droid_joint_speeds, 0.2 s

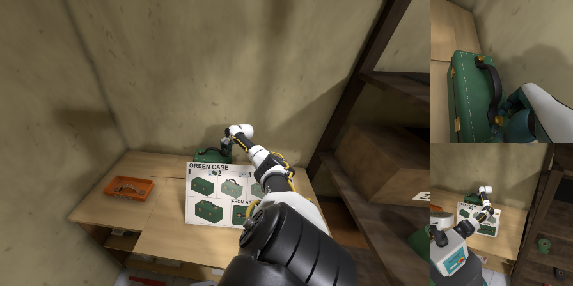R joints 18 59 53 66 -52 -22, 412 -709 945, -1 0 -100, 97 -24 0, 6, tips 15 32 124, 15 62 126, 6 44 74, -10 41 66, -21 39 59. Torso joints 451. Base. Head -54 37. Camera 41 -78 1568, 47 -65 -60, -81 -58 0

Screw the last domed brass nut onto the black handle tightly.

[-0.31, 0.00, 0.37, -0.48, 0.19, 1.07, 1.00, 0.000, 0.036, -0.012, 0.005, -0.034, -0.012, 0.000, 0.002, -0.012, 0.000, 0.000, -0.005, 0.001, 0.000, -0.006, 0.000, 0.000, 0.000, 0.00, 0.00, 0.00]
